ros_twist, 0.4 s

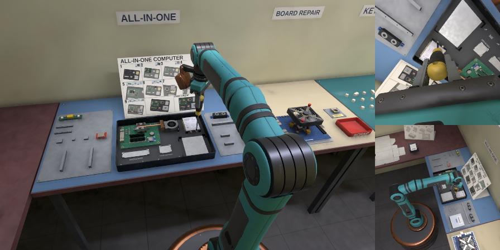R 555 79 181, 0 0 -100, -86 51 0, 31. Camera -293 213 786, 75 -8 -65, -7 -100 3

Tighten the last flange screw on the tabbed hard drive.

twist: {linear: {x: -0.002, y: 0.008, z: 0.001}, angular: {x: -0.01, y: 0.00, z: -2.00}}
gripper: {position: 0.021}
